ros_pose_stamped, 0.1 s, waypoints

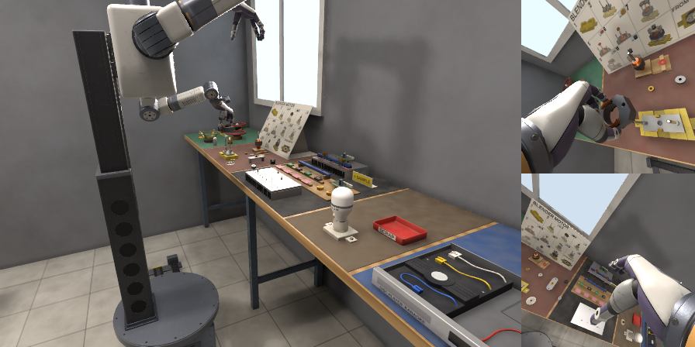R 449 48 1373, 0 0 -100, 100 0 0, 96, tips 15 -12 123, 21 106 124, 4 106 125, -13 107 122, -28 104 102. L 446 398 961, -8 15 -99, -90 -44 1, 35, tips 16 -12 125, 16 -79 125, 7 -45 63, -10 -43 56, -22 -42 51. Camera -48 -1210 1237, 38 87 -31, 91 -40 -3
right_pose: {position: {x: 0.4495, y: 0.0478, z: 1.3727}, orientation: {x: -0.707, y: -0.707, z: 0.000, w: 0.000}}
right_gripper: {position: 0.0960}
right_thumb: {thumb_x: 0.0149, thumb_y: -0.0120, thumb_z: 0.1231}
right_index: {index_x: 0.0211, index_y: 0.1056, index_z: 0.1242}
right_middle: {middle_x: 0.0039, middle_y: 0.1063, middle_z: 0.1253}
right_ring: {ring_x: -0.0126, ring_y: 0.1067, ring_z: 0.1216}
right_little: {little_x: -0.0281, little_y: 0.1043, little_z: 0.1022}
left_pose: {position: {x: 0.4465, y: 0.3976, z: 0.9611}, orientation: {x: -0.846, y: 0.526, z: 0.075, w: 0.042}}
left_gripper: {position: 0.0348}
left_thumb: {thumb_x: 0.0159, thumb_y: -0.0118, thumb_z: 0.1245}
left_index: {index_x: 0.0161, index_y: -0.0785, index_z: 0.1255}
left_middle: {middle_x: 0.0065, middle_y: -0.0446, middle_z: 0.0629}
left_ring: {ring_x: -0.0101, ring_y: -0.0432, ring_z: 0.0558}
left_little: {little_x: -0.0218, little_y: -0.0417, little_z: 0.0506}

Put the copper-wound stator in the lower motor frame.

right_pose: {position: {x: 0.4489, y: 0.0472, z: 1.3723}, orientation: {x: -0.707, y: -0.707, z: 0.000, w: 0.000}}
left_pose: {position: {x: 0.4420, y: 0.3666, z: 0.9690}, orientation: {x: -0.776, y: 0.625, z: 0.067, w: 0.051}}
left_gripper: {position: 0.0195}
left_thumb: {thumb_x: 0.0173, thumb_y: -0.0394, thumb_z: 0.1194}
left_index: {index_x: 0.0183, index_y: -0.0518, index_z: 0.1194}
left_middle: {middle_x: 0.0065, middle_y: -0.0446, middle_z: 0.0628}
left_ring: {ring_x: -0.0104, ring_y: -0.0426, ring_z: 0.0560}
left_little: {little_x: -0.0214, little_y: -0.0417, little_z: 0.0506}
